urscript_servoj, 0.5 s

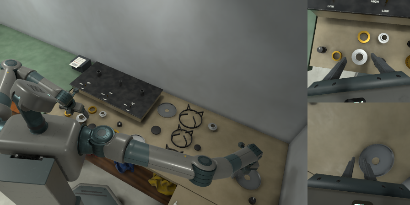R joints 86 107 -110 56 -75 71 121, 143 -939 887, 0 0 -100, 9 -100 0, 30. L joints 90 21 -107 134 -120 83 -73, 457 35 920, 31 -6 -95, -17 -98 0, 98. Torso joints 739. Base. Camera -449 -463 2116, 66 2 -75, 7 -100 4
servoj([1.4944, 1.8597, -1.9189, 0.9699, -1.3057, 1.2385, 2.1146]) # right
rq_move(195) # right
servoj([1.5640, 0.3672, -1.8616, 2.3400, -2.0951, 1.4511, -1.2692]) # left
rq_move(60) # left
set_torso([0.739])
set_base([0.000, 0.000, 0.0000])

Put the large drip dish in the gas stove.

servoj([1.5068, 1.8389, -1.9879, 0.9477, -1.2641, 1.1976, 2.0994]) # right
rq_move(217) # right
servoj([1.5642, 0.3650, -1.8612, 2.3380, -2.0938, 1.4518, -1.2691]) # left
set_base([0.000, 0.000, 0.0002])
